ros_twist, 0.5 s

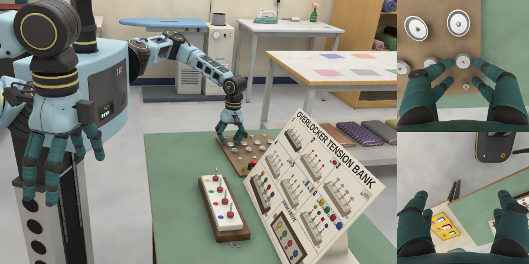R 260 -396 349, 0 0 -100, 0 100 0, 112, tips 19 -66 131, 19 66 131, -19 66 131, -19 -66 131. L 375 425 31, 0 0 -100, -92 -40 0, 32, tips 19 24 131, 19 -24 131, -19 -24 131, -19 24 131. Base. Camera 578 -807 660, -23 87 -44, 96 28 5

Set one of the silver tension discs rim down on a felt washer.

right_twist: {linear: {x: -0.001, y: 0.000, z: 0.000}, angular: {x: 0.00, y: 0.00, z: 0.00}}
right_gripper: {position: 0.112}
right_thumb: {thumb_x: 0.000, thumb_y: 0.000, thumb_z: 0.000}
right_index: {index_x: 0.000, index_y: 0.000, index_z: 0.000}
right_middle: {middle_x: 0.000, middle_y: 0.000, middle_z: 0.000}
right_ring: {ring_x: 0.000, ring_y: 0.000, ring_z: 0.000}
left_twist: {linear: {x: 0.000, y: 0.000, z: -0.005}, angular: {x: 0.00, y: 0.00, z: 0.00}}
left_gripper: {position: 0.009}
left_thumb: {thumb_x: 0.000, thumb_y: -0.010, thumb_z: -0.004}
left_index: {index_x: 0.000, index_y: 0.018, index_z: -0.006}
left_middle: {middle_x: 0.000, middle_y: 0.013, middle_z: -0.004}
left_ring: {ring_x: 0.000, ring_y: -0.016, ring_z: -0.004}
cmd_vel: {linear: {x: 0.000, y: 0.000}, angular: {z: 0.000}}
